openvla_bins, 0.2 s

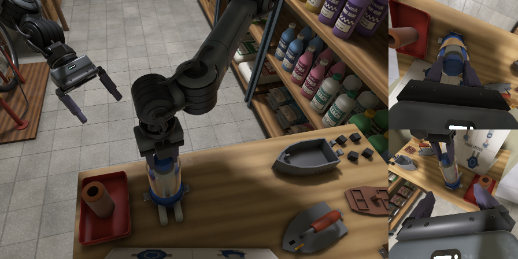R -237 -58 601, 59 79 16, -66 58 -48, 94. L -78 72 580, -4 60 80, 94 -26 23, 46. Base. Camera 710, 4 -61 -79

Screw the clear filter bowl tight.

128 128 128 128 128 128 255 128 128 128 124 180 196 99 128 128 128
